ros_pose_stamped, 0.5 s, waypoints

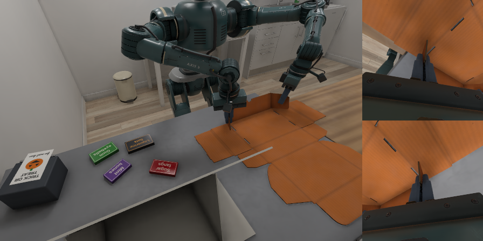R 481 -131 52, -3 16 -99, -43 -89 -13, 2. L 480 146 52, -5 -17 -98, 45 -88 13, 2. Base. Camera 903 -503 489, -72 30 -63, 42 91 -5
right_pose: {position: {x: 0.4806, y: -0.1309, z: 0.0516}, orientation: {x: -0.972, y: 0.221, z: 0.031, w: 0.074}}
right_gripper: {position: 0.0023}
left_pose: {position: {x: 0.4805, y: 0.1463, z: 0.0521}, orientation: {x: 0.970, y: 0.227, z: -0.045, w: 0.077}}
left_gripper: {position: 0.0024}
base: {forward: 0.0000, left: 0.0000, turn_left: 0.000}

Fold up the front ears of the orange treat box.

right_pose: {position: {x: 0.4870, y: -0.1052, z: 0.0505}, orientation: {x: -0.997, y: -0.075, z: -0.024, w: -0.014}}
right_gripper: {position: 0.0005}
left_pose: {position: {x: 0.4870, y: 0.1204, z: 0.0500}, orientation: {x: 0.998, y: -0.067, z: 0.007, w: -0.011}}
left_gripper: {position: 0.0002}
base: {forward: 0.0001, left: 0.0002, turn_left: 0.001}
